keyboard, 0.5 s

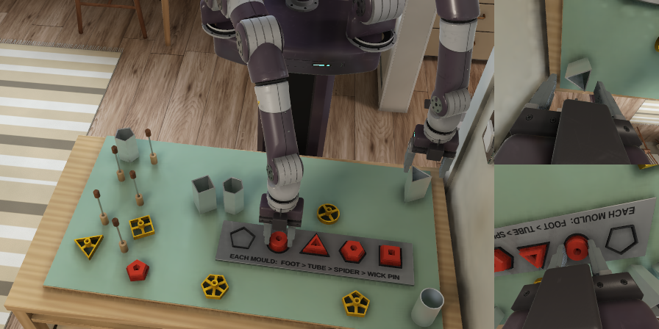R 74 1123 730, -2 99 -12, -99 0 14, 43. L 430 1045 880, -1 100 0, -98 -1 19, 74. Base. Camera 2018, 0 76 65, 100 0 0

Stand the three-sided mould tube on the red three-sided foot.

R> r2 z20 L> f31 s1 x40
